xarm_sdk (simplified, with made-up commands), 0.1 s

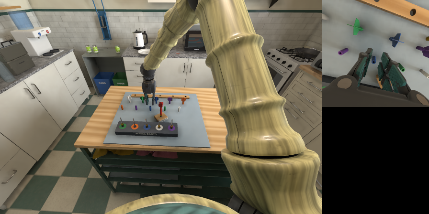R 804 -234 78, 0 0 -100, -42 -91 0, 26. Base. Head -23 41. Camera 128 -33 635, 70 -29 -66, -38 -92 0
arm.set_servo_cartesian([804.0, -234.1, 78.0, 179.7, 0.1, -25.0])
arm.set_gripper_position(201)
base.move(0.0, 0.0, 0.0)
head.move(-22.5, 41.0)

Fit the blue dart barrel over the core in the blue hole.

arm.set_servo_cartesian([803.6, -234.2, 74.9, 179.7, 0.1, -24.7])
